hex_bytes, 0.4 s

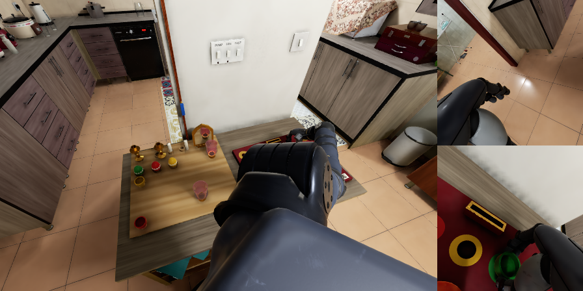R 386 678 629, 0 100 0, -29 0 96, 36, tips 15 21 124, 23 72 125, 6 72 125, -10 43 56, -22 41 51. L -469 429 -211, 0 100 0, 96 0 -29, 96, tips 15 12 123, 21 -106 124, 4 -106 125, -13 -107 122, -28 -104 102. Base. Head -61 47. Camera 726, 0 73 68, 100 0 0

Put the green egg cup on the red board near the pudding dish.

7FF80280A8008008008997F575581180B86E80980087380C800800800800800800800800800800800800000800800800800800800800800800800800800800800800800800800800800
